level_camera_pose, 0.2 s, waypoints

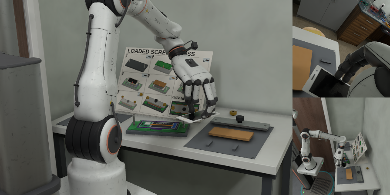R 167 406 1242, 0 100 -2, 58 -2 -81, 47, tips 20 34 176, 34 100 178, 9 104 178, -14 60 80, -31 59 72. Base. Camera 519, -1 27 96, 100 3 0
R542601560500600498558498419047t500500500i500500500m500500500r500500500l500500500 B500500500

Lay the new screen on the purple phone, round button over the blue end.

R535601565501600499588499452033t502513497i499492498m500494498l501500501
